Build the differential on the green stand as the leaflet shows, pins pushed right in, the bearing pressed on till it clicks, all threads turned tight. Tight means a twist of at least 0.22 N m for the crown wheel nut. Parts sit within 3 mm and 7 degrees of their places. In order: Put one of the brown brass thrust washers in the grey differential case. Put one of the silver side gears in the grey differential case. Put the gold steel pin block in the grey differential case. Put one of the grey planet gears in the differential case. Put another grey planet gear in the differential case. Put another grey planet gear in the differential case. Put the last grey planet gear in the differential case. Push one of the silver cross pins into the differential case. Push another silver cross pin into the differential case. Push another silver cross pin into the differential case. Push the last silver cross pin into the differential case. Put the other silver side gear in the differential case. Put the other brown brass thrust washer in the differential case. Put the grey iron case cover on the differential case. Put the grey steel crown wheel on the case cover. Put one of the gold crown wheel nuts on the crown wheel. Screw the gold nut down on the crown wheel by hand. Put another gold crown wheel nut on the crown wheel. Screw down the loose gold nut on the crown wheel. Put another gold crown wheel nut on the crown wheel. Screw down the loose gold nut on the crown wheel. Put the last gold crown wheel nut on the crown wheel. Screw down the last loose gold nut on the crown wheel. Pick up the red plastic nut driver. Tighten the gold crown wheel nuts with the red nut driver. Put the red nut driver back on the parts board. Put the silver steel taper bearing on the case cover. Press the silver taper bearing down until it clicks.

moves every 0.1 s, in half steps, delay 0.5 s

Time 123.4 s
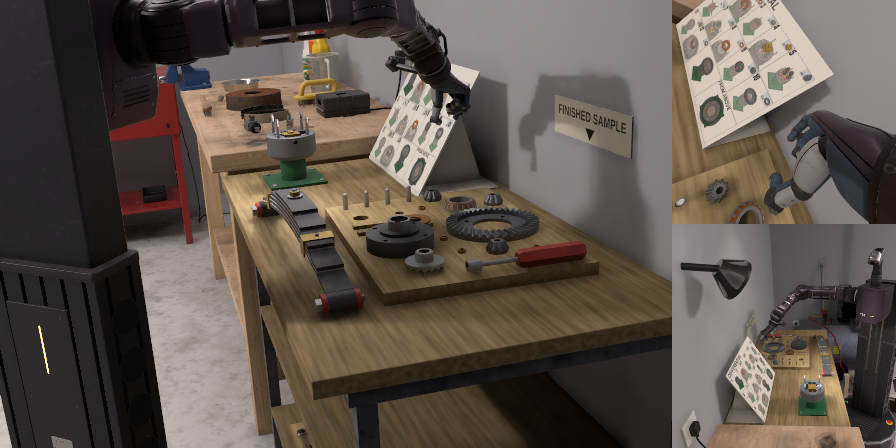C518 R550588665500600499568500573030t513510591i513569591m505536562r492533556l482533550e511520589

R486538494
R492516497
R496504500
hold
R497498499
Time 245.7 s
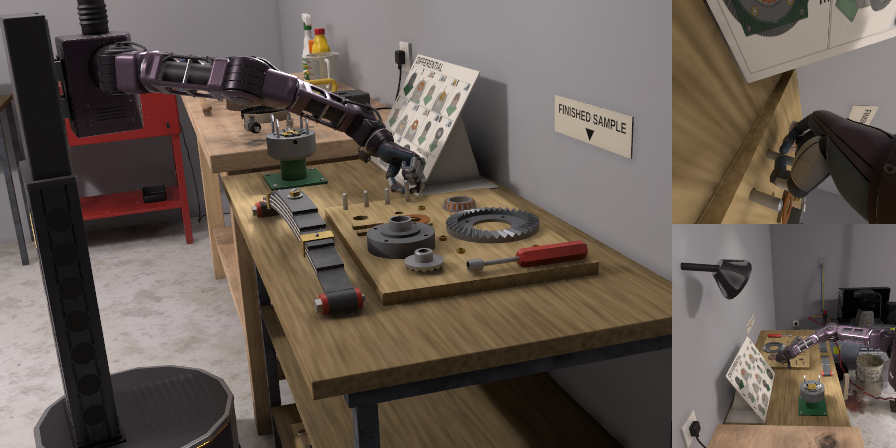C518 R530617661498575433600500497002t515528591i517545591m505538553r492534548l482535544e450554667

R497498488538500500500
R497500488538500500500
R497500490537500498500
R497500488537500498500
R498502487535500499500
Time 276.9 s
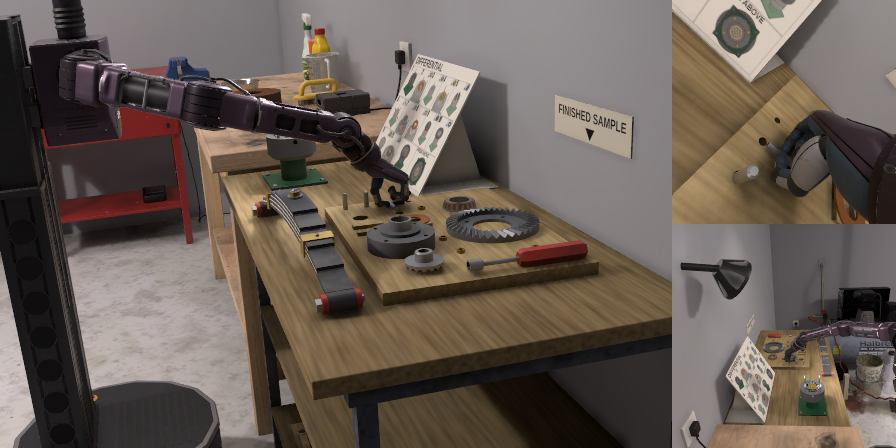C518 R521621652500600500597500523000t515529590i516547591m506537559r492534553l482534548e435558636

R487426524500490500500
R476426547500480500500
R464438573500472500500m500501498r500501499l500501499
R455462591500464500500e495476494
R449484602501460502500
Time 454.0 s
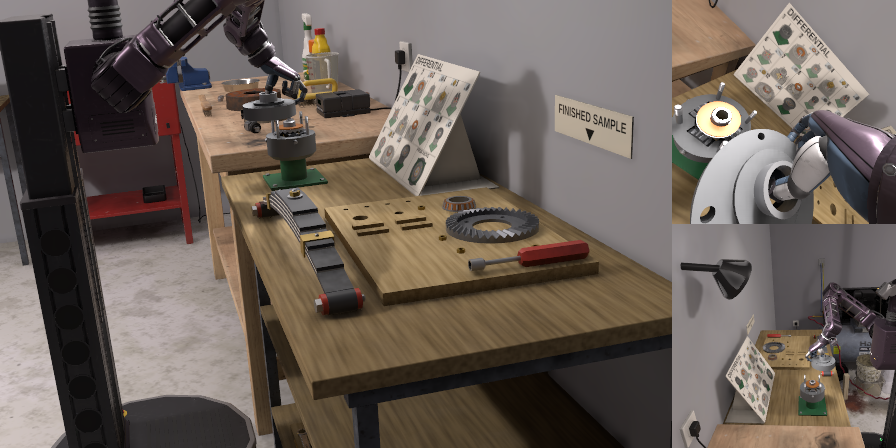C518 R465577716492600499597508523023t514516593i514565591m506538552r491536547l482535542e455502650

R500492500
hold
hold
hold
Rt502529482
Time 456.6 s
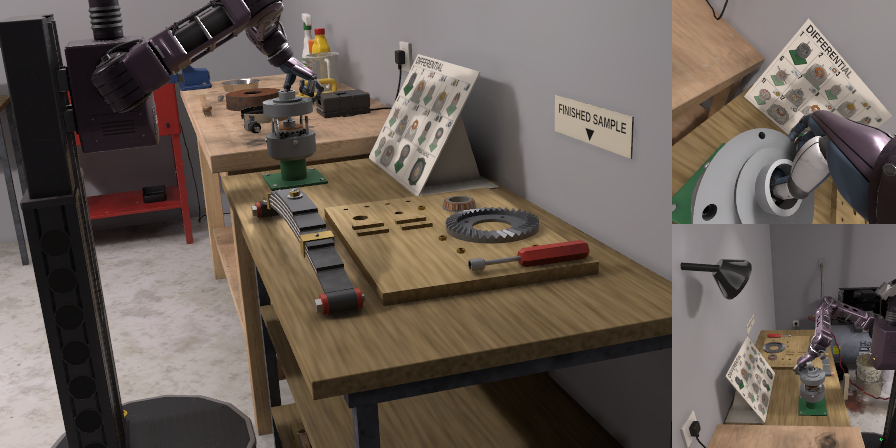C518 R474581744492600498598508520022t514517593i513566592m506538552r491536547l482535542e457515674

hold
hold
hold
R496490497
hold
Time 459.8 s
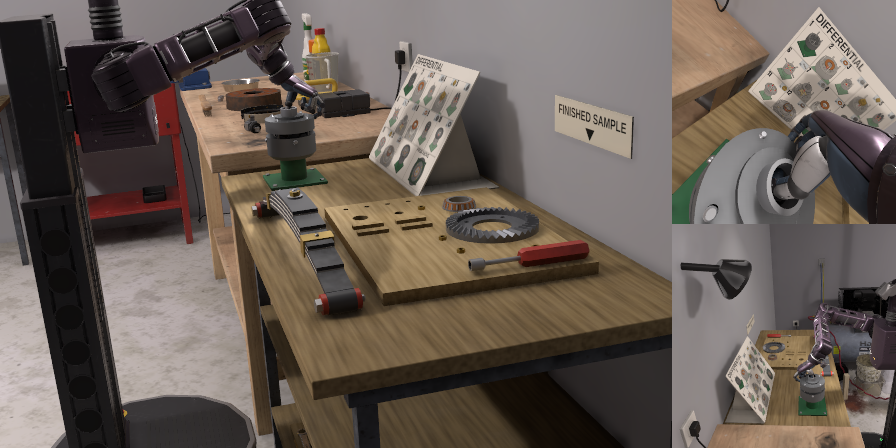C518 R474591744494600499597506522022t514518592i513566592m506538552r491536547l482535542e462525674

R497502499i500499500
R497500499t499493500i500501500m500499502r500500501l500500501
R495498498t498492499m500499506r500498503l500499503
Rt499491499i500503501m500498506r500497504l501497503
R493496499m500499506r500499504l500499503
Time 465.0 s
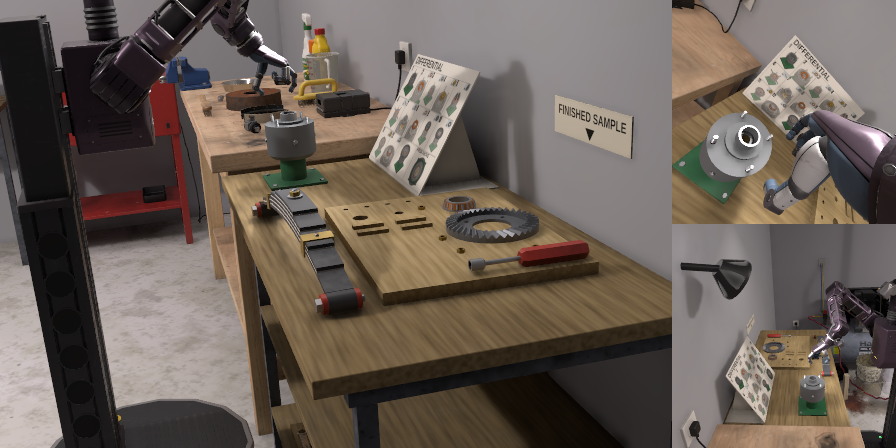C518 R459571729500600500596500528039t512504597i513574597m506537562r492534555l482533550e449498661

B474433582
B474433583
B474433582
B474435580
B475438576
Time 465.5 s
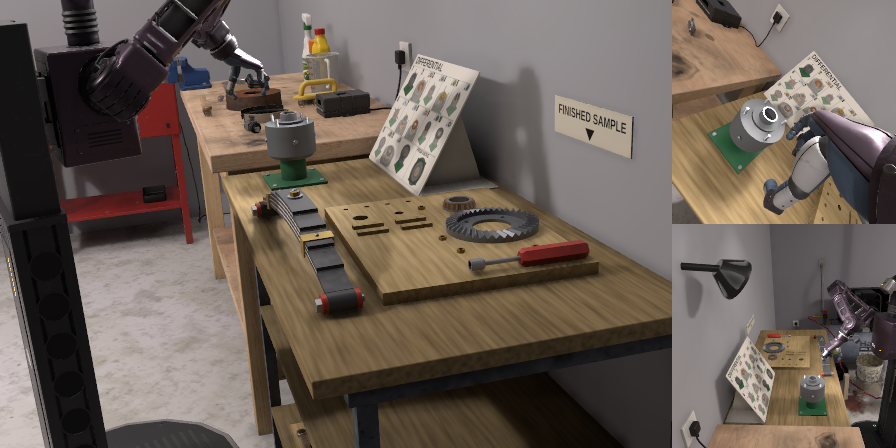C518 R442571719500600500586500551039t512504597i513574597m506537562r492534555l482533550e450498649

B477443571
B479448564
B481455556
B484462547
B488471536
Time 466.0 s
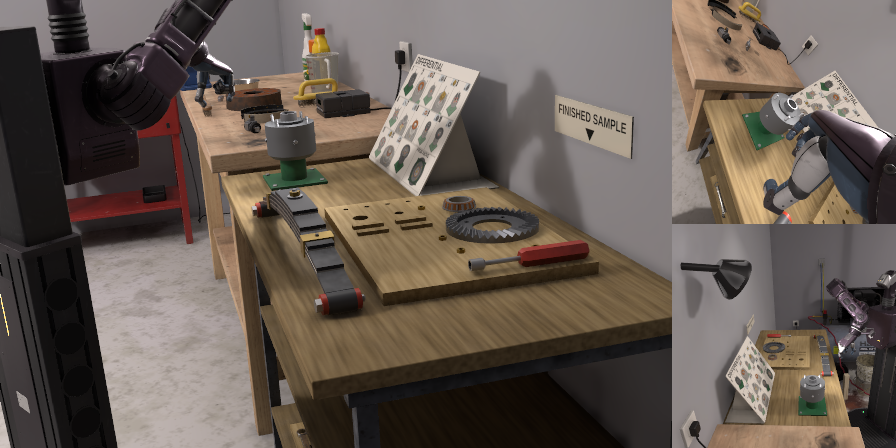C518 R426571702500600500567500574039t512504597i513574597m506537562r492534555l482533550e453498639

B491480526
B495490514
hold
hold
hold
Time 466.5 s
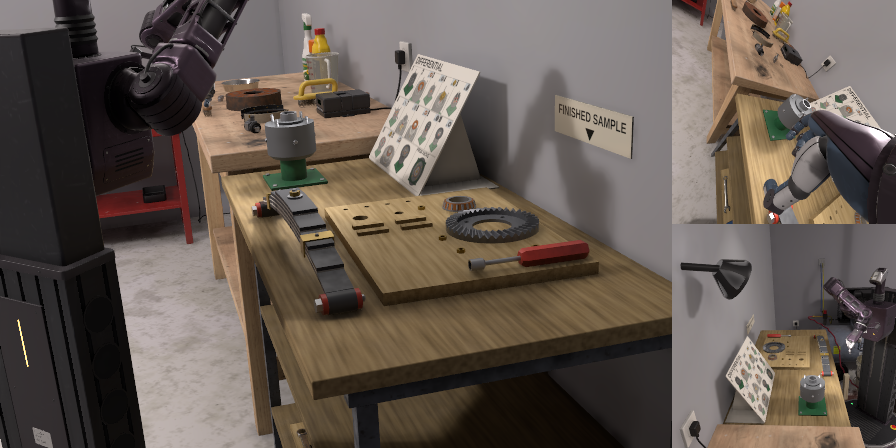C518 R418570688500600500550500586039t512504597i513574597m506537562r492534555l482533550e457498632

hold
hold
hold
hold
R514504493500502500500t500503497i500494494
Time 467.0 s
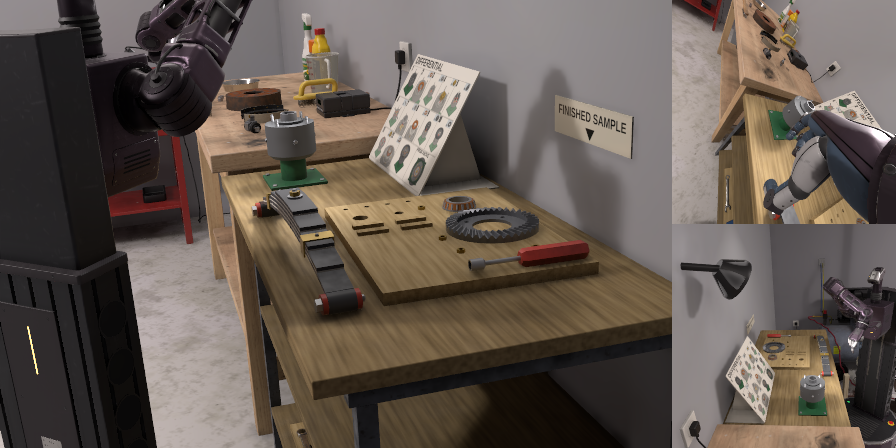C518 R416571686500600500547500588039t512504597i513574597m506537562r492534555l482533550e458498632

R536508483498506501500t501507497i500494498
R563514470499510503500t501511499i501490499m500500499r500500499l500500499
R582518463499512503500t500501498i500497498m500500501r500499500l501500500
R593522458497514504500t500500497i500499497e568506452
R598524455496516502500t500498496l500500501
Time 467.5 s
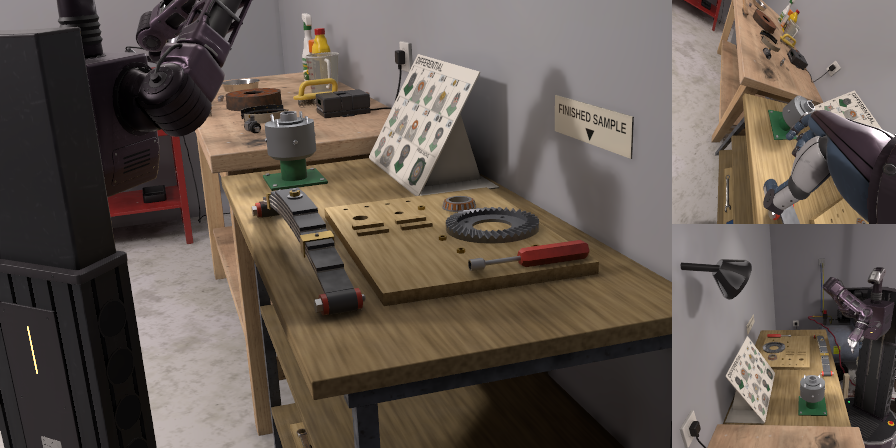C518 R418571686500600500548500588038t512504596i513573596m506537562r492534555l482533550e459498631

R598524455496516502500t500502498i500498499
R600524454496516502500t500503499
R602524453496516502500t500505500e568526430
R602524453498516501500t501513497i502489496m500500498r500501499l501500499e563526423
R600522454499516503500t500502500i500499500m499500500r500501500l501500500e559530419
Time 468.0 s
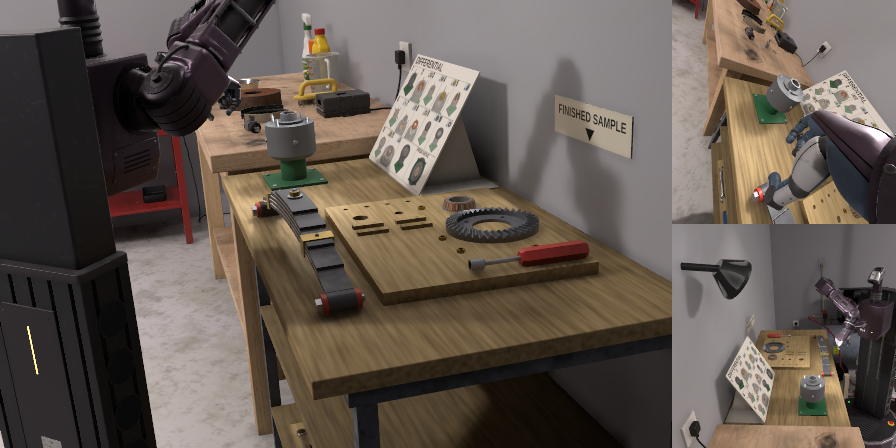C518 R436575677497600499556503583029t513510592i513566592m506537563r492533555l483533550e471500624

R597522453497516504500t500506498i501493498m500500499r500501499l500500499e556540418
R598522455496516502500t500495501i499505502m500500501r500500501l500500501e557560415
R598524455496516502500
R599524457498516501500t500496501e542566411
R600524454498516501500e532570414
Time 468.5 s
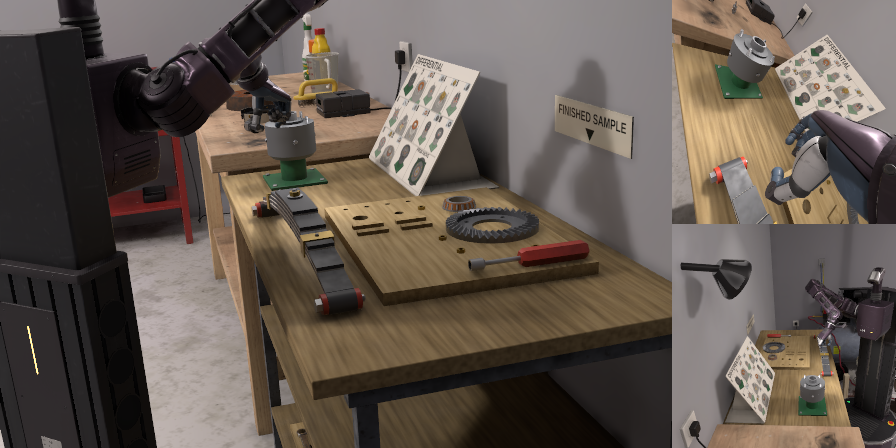C518 R465582664494600497568506573015t513520590i514558590m505537562r492534555l482533550e493507602

R600524454496516502500i500501500e525574417
R600524454496516502500e516570422
R600524454496516502500e507566432
R600522454498516501500e501556442
R600522454498516501500e498550450
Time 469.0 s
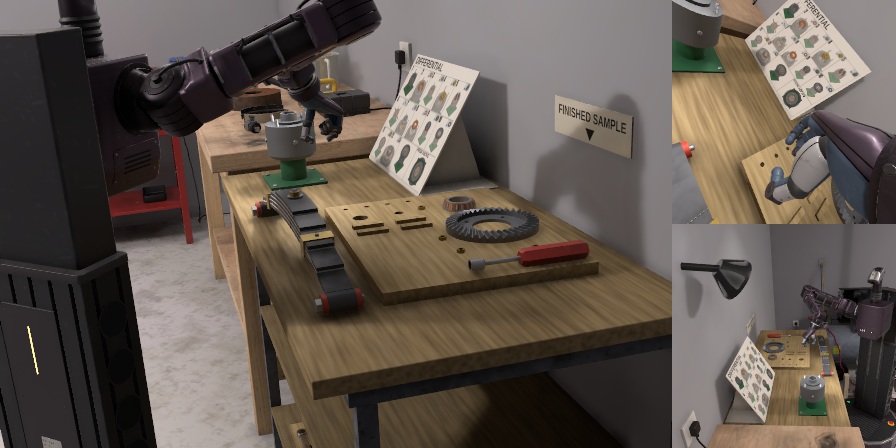C518 R489588654491600496576509564022t513515591i513563592m505537563r492534556l482533551e503520584

R599522457498516501500
R601524456496516502500
R601522456496516502500
R598522455498516501500
R600522454498516501500
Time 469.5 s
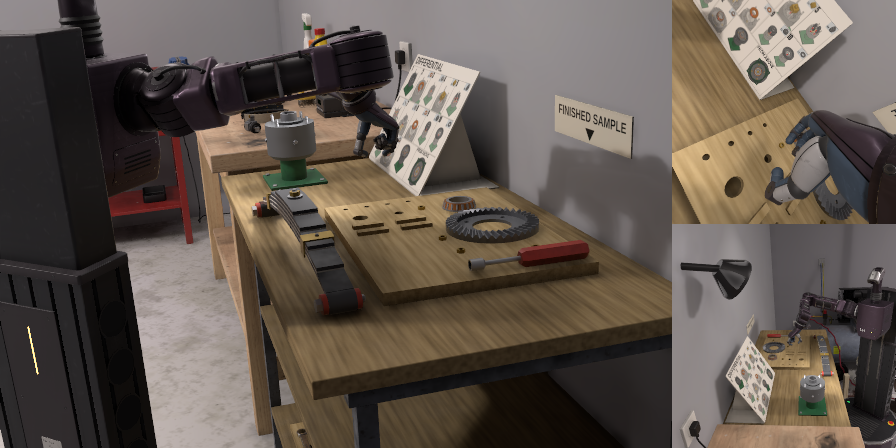C518 R518595641487599495585513551022t513515591i513564592m505537563r492534556l482533551e506539563

R599522457499516503500
R599522457499516503500
R599522457498516501500
R599522457498516501500
R595520461498514501500
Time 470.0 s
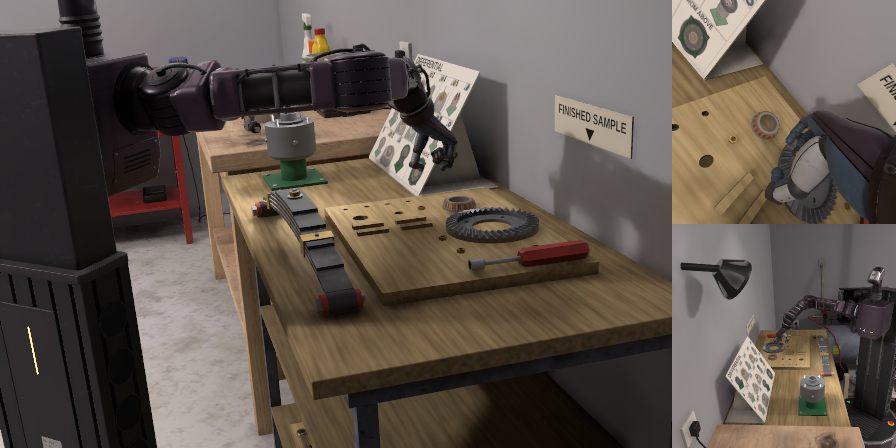C518 R544601629484599495591517538022t513515591i513564592m505537563r492534556l482533551e506544559

R586518466497512499500
R564512476497510499500
R541508485499508498500
R519504493
R504500498
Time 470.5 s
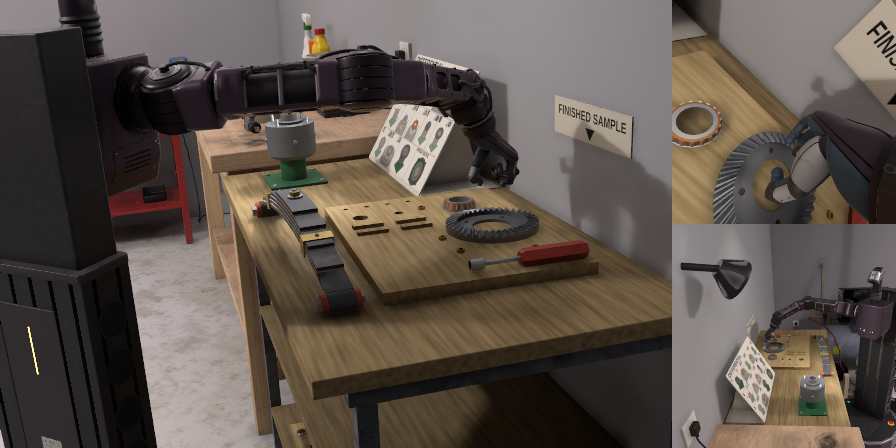C518 R570607617480598496595520525022t513515591i513564592m505537563r492534556l482533551e508545568

R496498502500500500500
hold
R496498502
hold
hold
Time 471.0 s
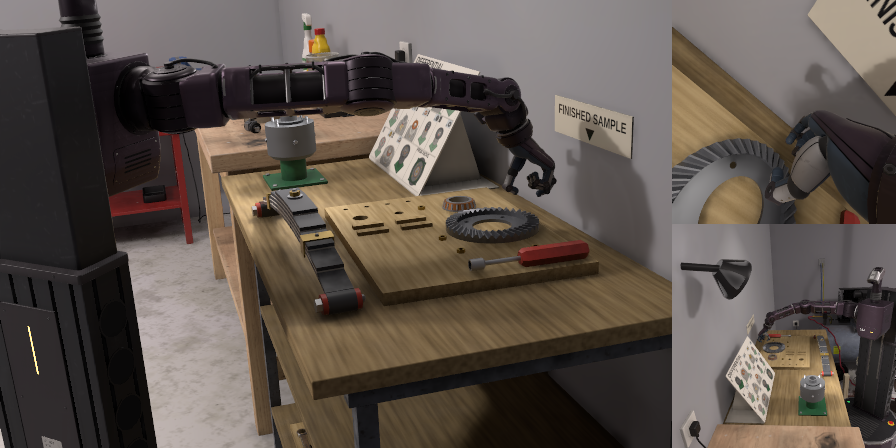C518 R581610613480598496596520519022t513515591i513564592m505537563r492534556l482533551e509548578

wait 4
R496496500
hold
hold
hold
R497516499
R498534496
R498540496
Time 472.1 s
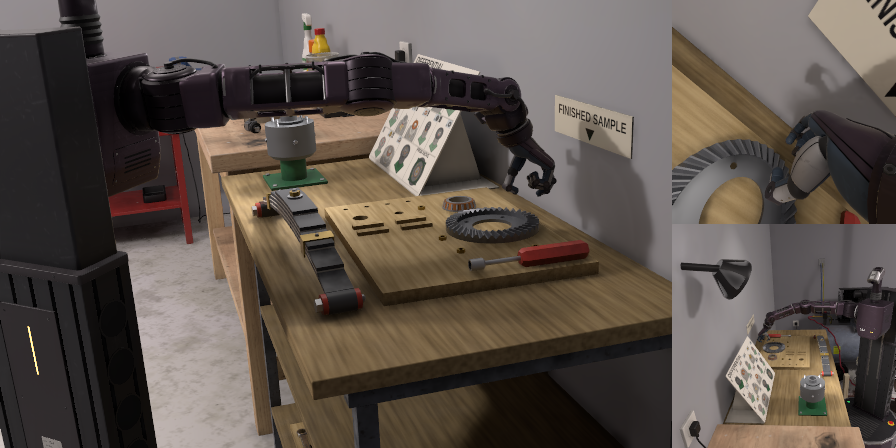C518 R580609613480598496596521519022t513515591i513564592m505537563r492534556l482533551e509548578

R499534498
R497528499
R496522500
R496518500
R497516499
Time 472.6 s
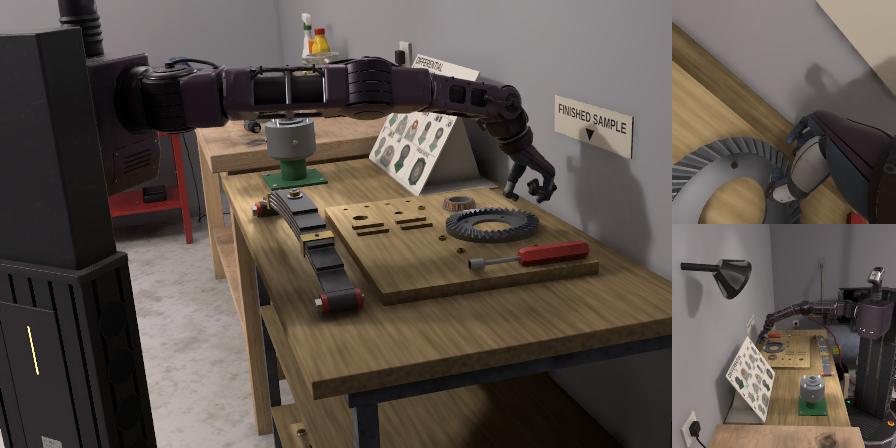C518 R581614612480598496596521519022t513515591i513564592m505537563r492534556l482533551e509550579

R497510499
hold
R496498500
Rt501505500i501495500
hold
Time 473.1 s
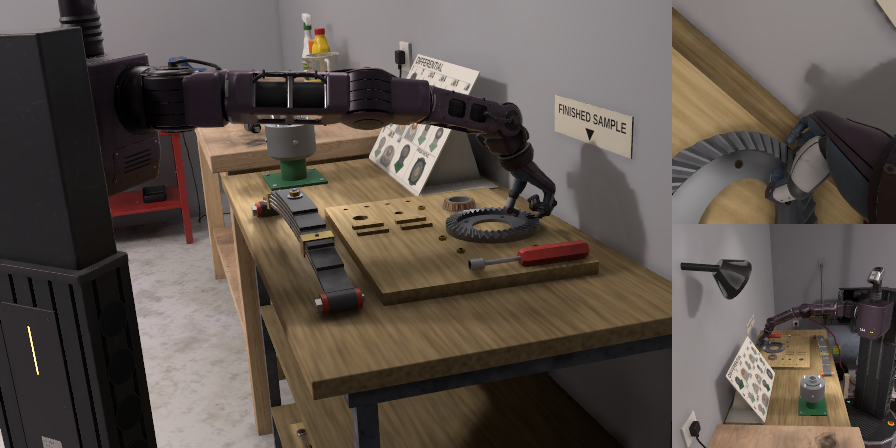C518 R581621612480598496596521519022t513515591i513564592m505537563r492534556l482533551e508555582

Ri501495500
Rt500503500i500495500
Ri500495500
Ri499500500
Rt500502500
Rt501503500
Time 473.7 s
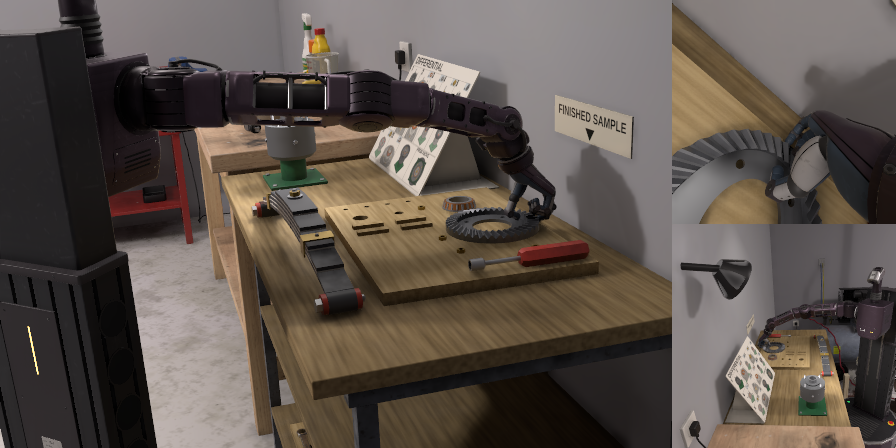C518 R581622612480598496596521519017t514519591i514559592m505537563r492534556l482533551e508555582

Rt501504500
hold
Rt500503500
hold
hold
Rt500502498i501494498m500500499r500500499l500500499
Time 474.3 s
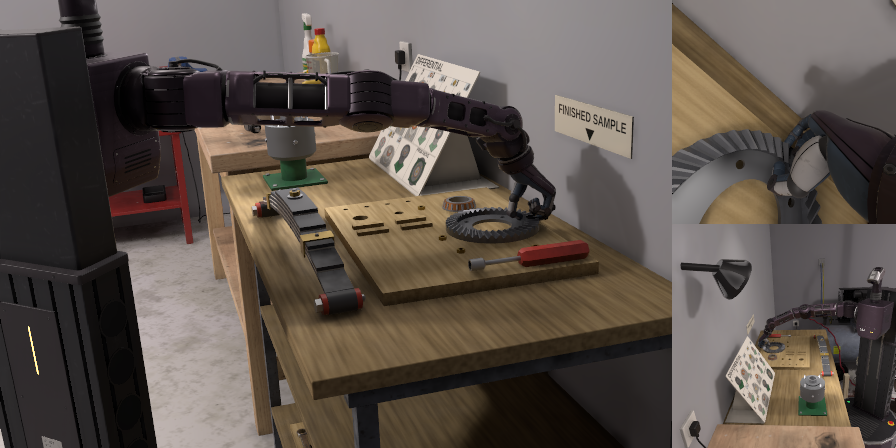C518 R581622612480598496596521519013t514522591i514559592m505537563r492534556l482533551e508555582

Rt501514492i503482491m500500497r500500497l500500498
Rt503523484i506474483
Rt504525482i507473480m500500497l501500498
Rt504526482m500500497r500500498l501500498
Rr500500498
Ri507472480m500500497r500500498l500500498
Rt504525481r500500498l500500498
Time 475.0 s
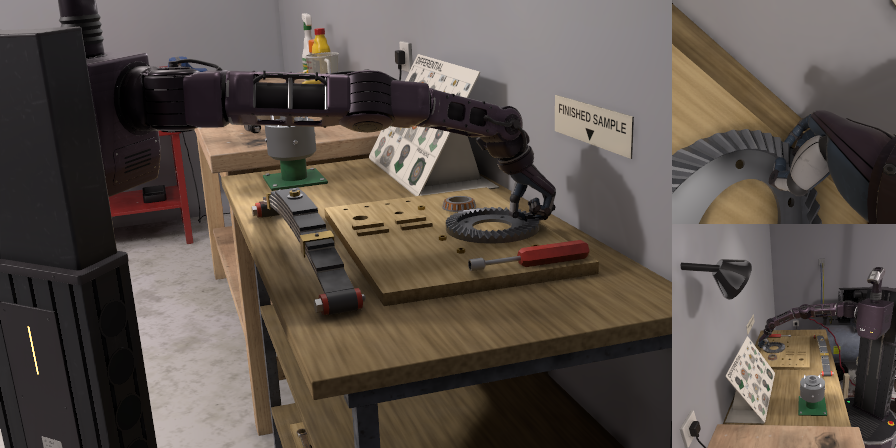C518 R581622612480598496596521519007t515527590i514557591m505537562r492534555l482533550e508555582

hold
Rm500500498r500500498l500501498
hold
hold
Ri507472479m500501498r500501498l500501498
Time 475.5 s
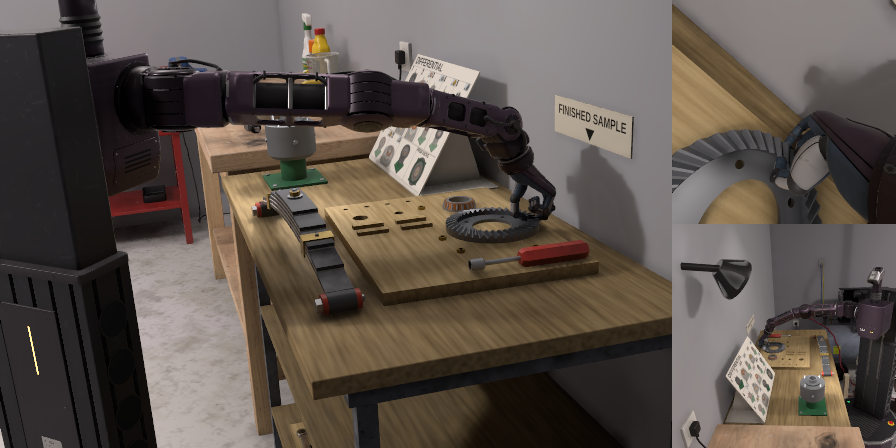C518 R581622612480598496596520519006t515528590i514557591m505537557r492534551l482533547e508555582

R494496501
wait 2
R495486498499500494500r500501499
R492476497501500488500
R490468498504500485500
R488464497503500483500t504526478i507471478r499501500
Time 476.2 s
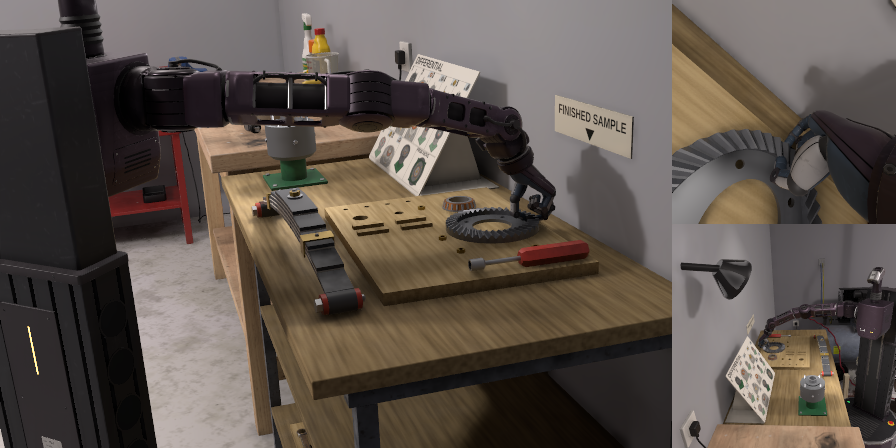C518 R581622612480598496596520520006t515529590i514558592m505538553r492534548l482535543e508555582

R486460498504500480500
R484452499505500478500
R480448496507500472500
R478448495508500470500
R476450496507500468500
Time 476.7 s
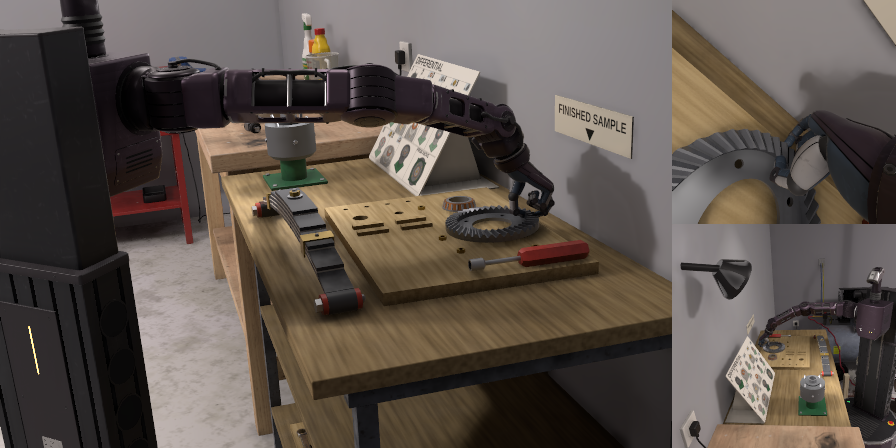C518 R581619612489599497597512520006t515529591i514557591m505538553r492535547l482535543e508550572

R477450498506500466500
R477450498508500465500
R478452495507500468500
R482460495505498473500
R486468498504498480500
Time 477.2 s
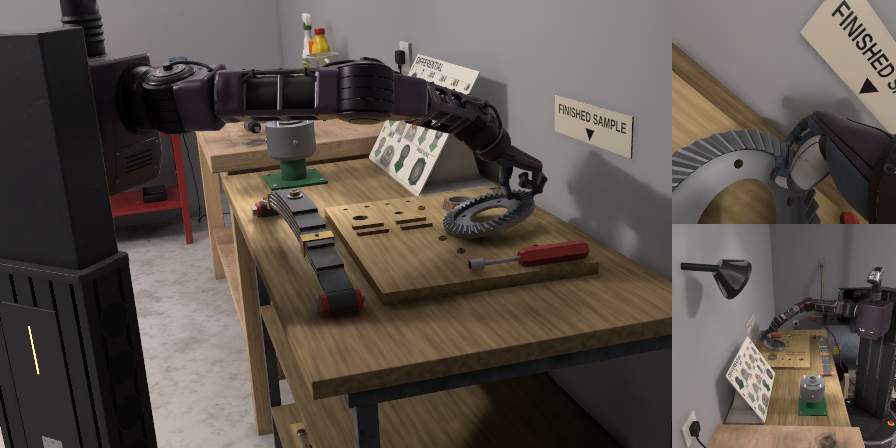C518 R578609611513599502597487520006t515529591i514557591m505538553r491536547l482535543e505549556

R491478500503500488500
hold
hold
R496494500499500503500
hold
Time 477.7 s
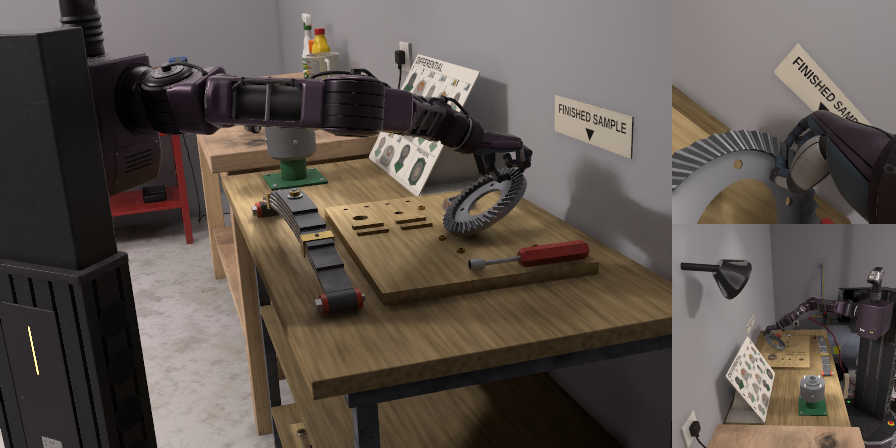C518 R575599611538592507590461518006t516529591i514557591m505538553r491536547l482535543e502551547

hold
hold
hold
hold
hold
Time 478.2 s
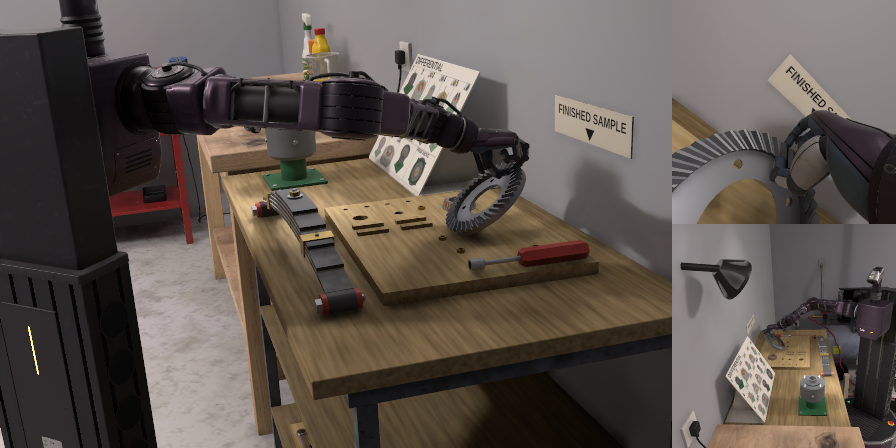C518 R574597611544589509588455518006t516529591i514557591m505538553r491536547l482535543e501551546

hold
Re501490502
Re502482504
R496494500t503526476i507471479e503476505
R496496500499500503500e503472507
Re504468509
Re505464511
Re506462513
Re507460514
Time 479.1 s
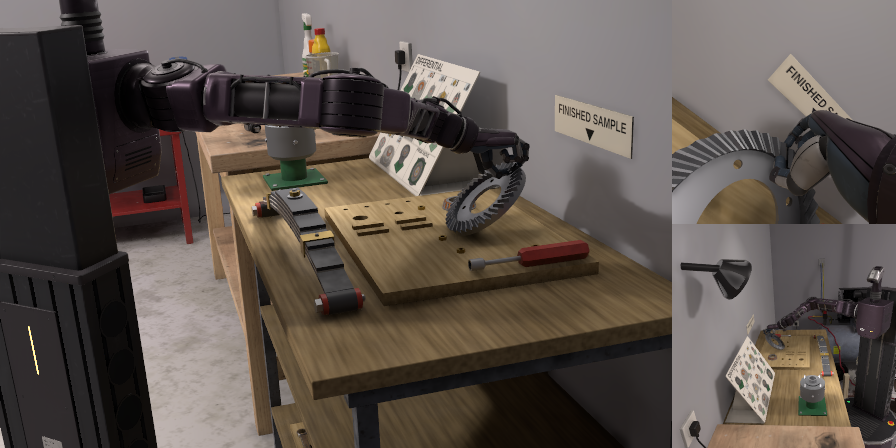C518 R574597611544590509588456518006t516529591i514557591m505538553r491536547l482535543e501548546

Re506460517
Re507460519
Re507460519
Re508462521
Re508464521
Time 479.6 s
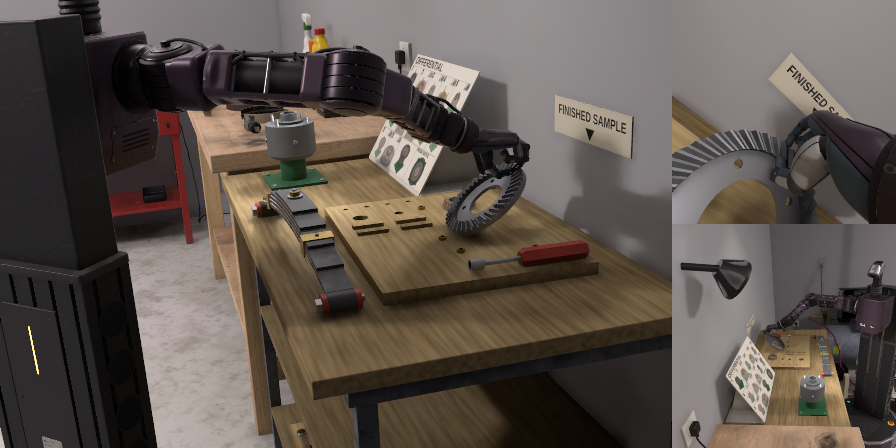C518 R575598611543590508588456518006t515529591i514557591m505538553r491536547l482535543e503541549

Re505470520
R495492498e504472518
Re505472520
R495490498e505472520
Re503474521
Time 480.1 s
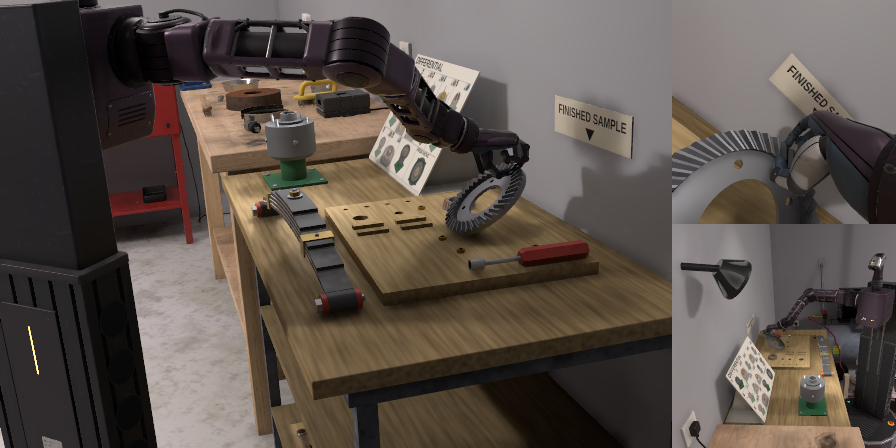C518 R575598611543590509588456518006t515529591i514557591m505538553r491536547l482535543e505531555

Re504474522
Re503476521
Re502484513
hold
R493490499e500494500
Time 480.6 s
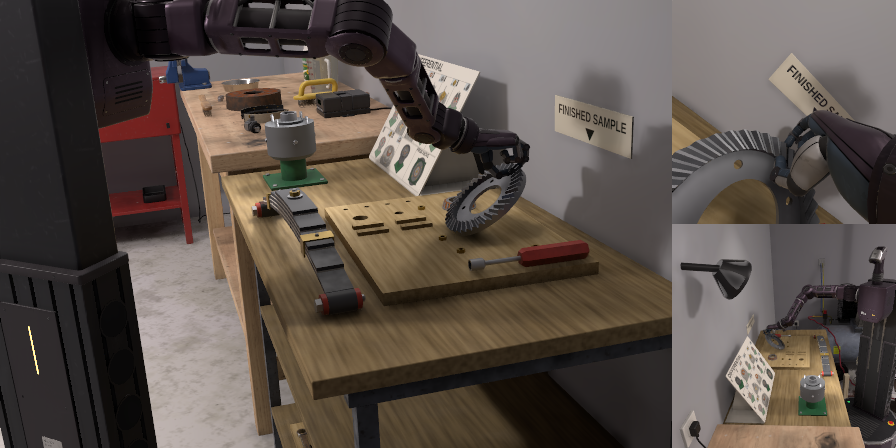C518 R574598611543590508588456518006t515529591i514557591m505538553r491536547l482535543e506523562

hold
Ri507471480
R495492498
hold
hold
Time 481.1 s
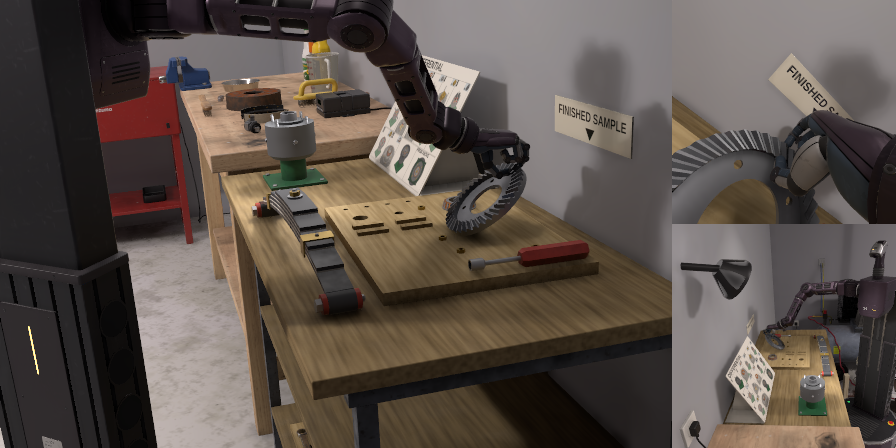C518 R575598611543590508588456518006t515529591i514557591m505538553r491536547l482535543e507519565

R490486498502500495500
R485476496504500485500
R482468495506500475500e496510482
R481464493506500471500e495514480
R481464493507500468500e496514487
R480466494507498468500t504527475i507472481e497518488
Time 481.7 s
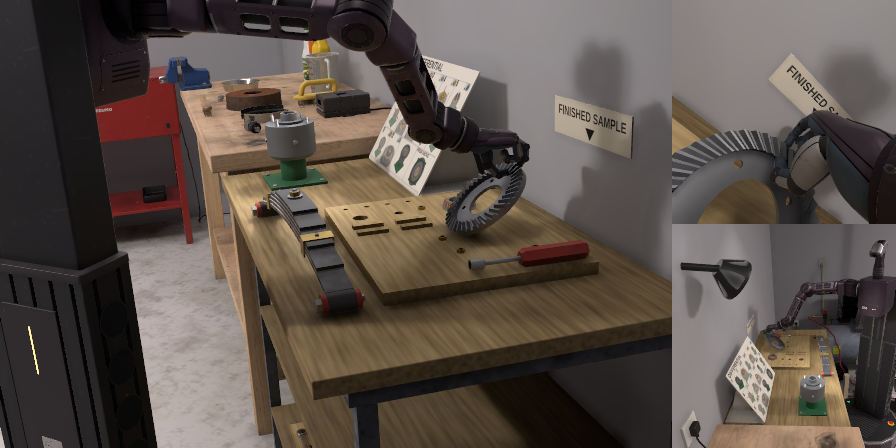C518 R574597611545589509587455518006t515529591i514557591m505538553r491536547l482535543e507519565

R478470495507500468500
R478470495507500468500
R479472497507500472500
R483476497504500480500e499516503
R482482500504500485500t504529474i506473482e494524492
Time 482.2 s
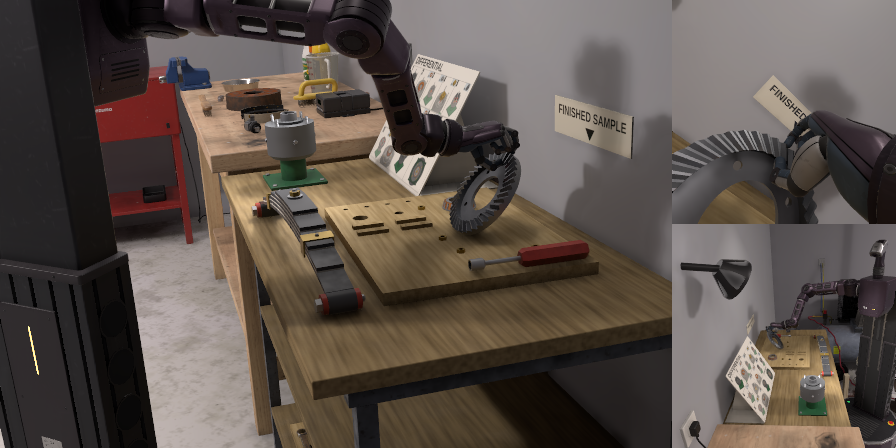C518 R571590610566574514572432515007t515528591i514556591m505538553r491536547l482535543e506522561

R482482500503500488500e488532475
R481480498503500488500e483536464
R485472496503498488500e480534459
R487466495505500487500e477534462
R487464495505500487500e480528467
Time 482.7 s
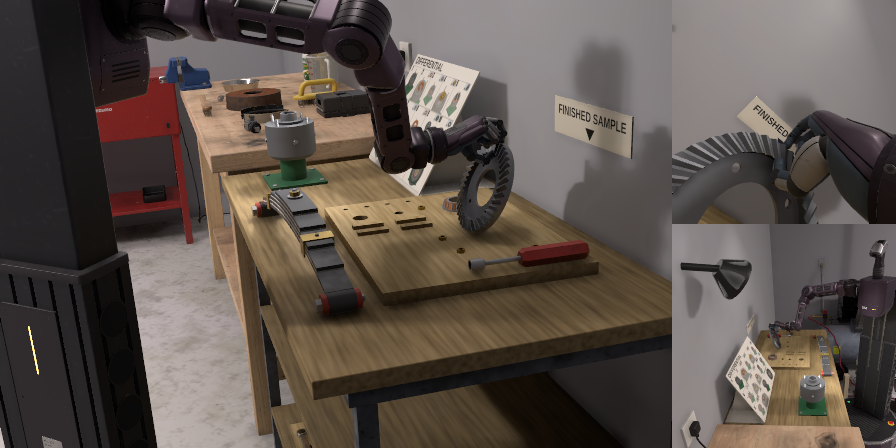C518 R568585610581556517555417511007t515526592i515554591m505538553r491536547l482535543e505527562

R488462494504500489500e487516477
R492458497503500492500e494498483
R495462498e500492491
Re503492496
hold
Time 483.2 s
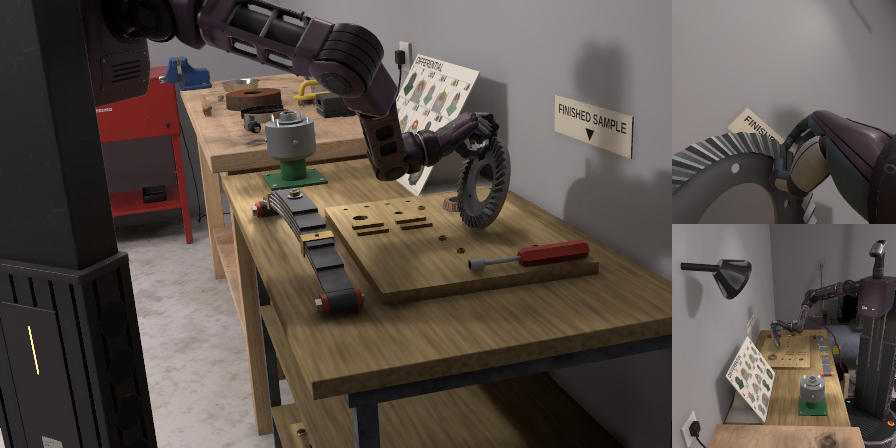C518 R565582609588545518544411509007t515526592i515554592m505538553r491536547l482535543e500536553

hold
hold
hold
hold
hold
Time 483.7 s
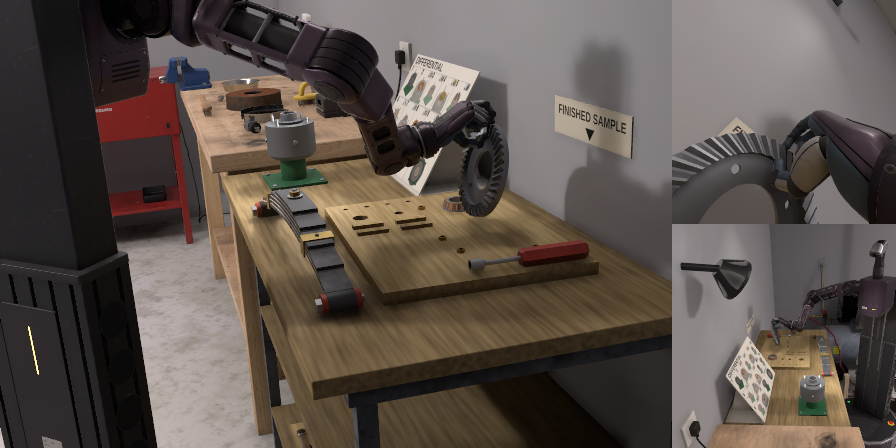C518 R565576609589541519540409508007t515526592i515553592m505538553r491536547l482535543e498536550

R494492501e492514493
Re483524484
Re478532482
R493488499e475534481
Rt504530473i506475482e464548480
Re460554481
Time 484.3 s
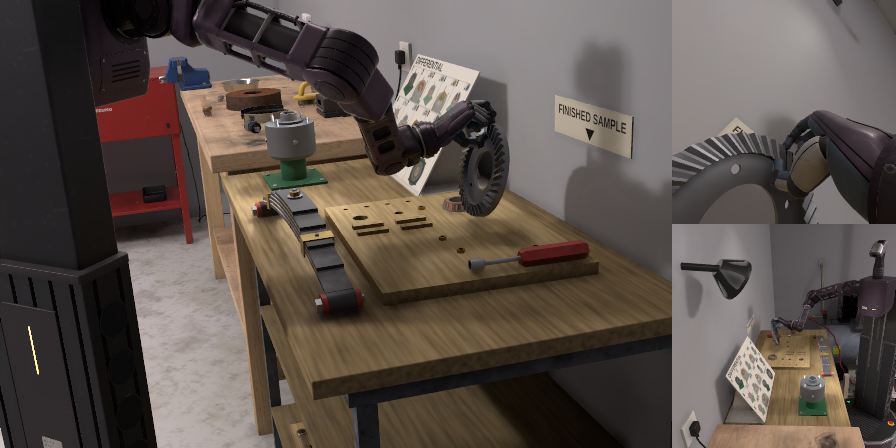C518 R565576609589541519540409508007t515526592i515553592m505538553r491536547l482535543e498537549

Re454560487
Re432586484
Re412612487
Re418596495
Re433580512
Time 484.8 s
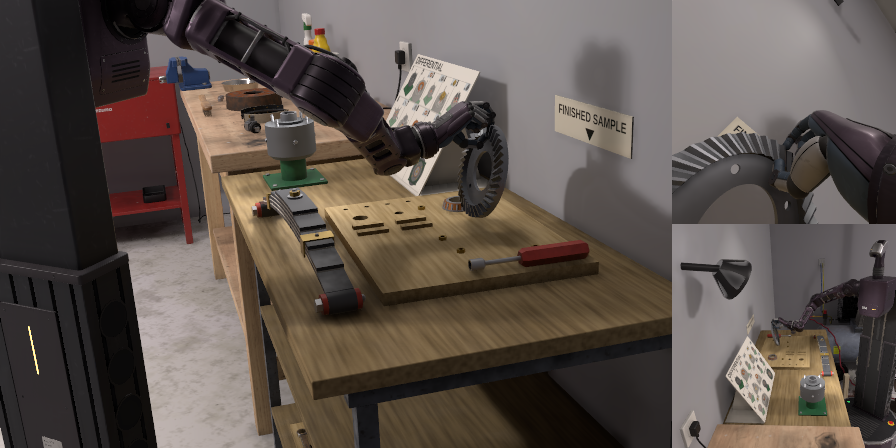C518 R565576609589541519540409508008t515525592i515553592m505538553r491536547l482535543e493544546

Re438572523
Re448558530
Re449554538
Re451550546
Re454546553
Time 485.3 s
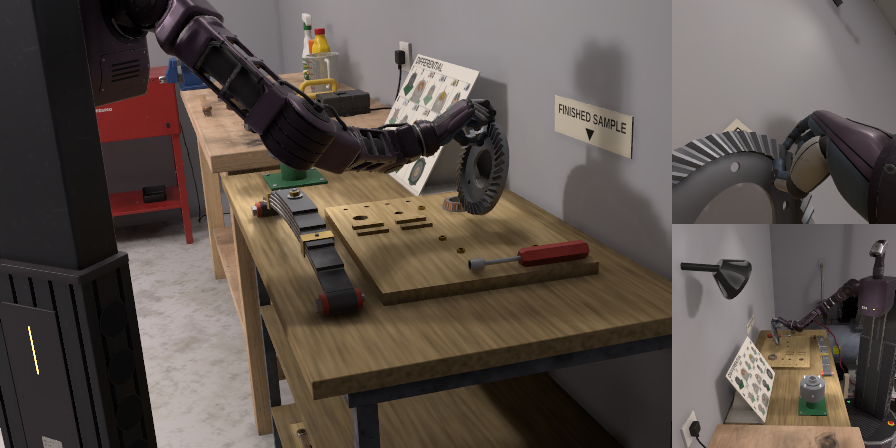C518 R565576609589541518540409508008t515525592i515553592m505538553r491536547l482535543e477563545

R495492498e455542559
R495490498e462534560
R492474502e477520540
R489458505500496500500e494506512
R480452514500488500500e507494483
